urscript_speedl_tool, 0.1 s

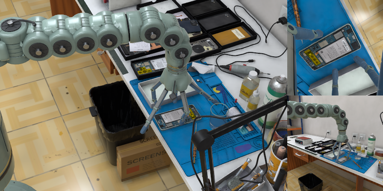R 128 1120 1008, 2 100 0, -46 1 89, 90, tips 0 -51 191, 137 -45 167, 30 41 192, -30 41 192, -136 -44 168. Camera 1158, 2 72 69, 100 -3 0

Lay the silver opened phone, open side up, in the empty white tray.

speedl(in_tool([0.000, -0.006, 0.028, -0.02, 0.06, 0.07]), a=5)
rq_move(129)
set_thumb([0.000, 0.000, 0.000])
set_index([0.000, 0.000, 0.000])
set_middle([0.000, 0.000, 0.000])
set_ring([0.000, 0.000, 0.000])
set_little([0.000, 0.000, 0.000])
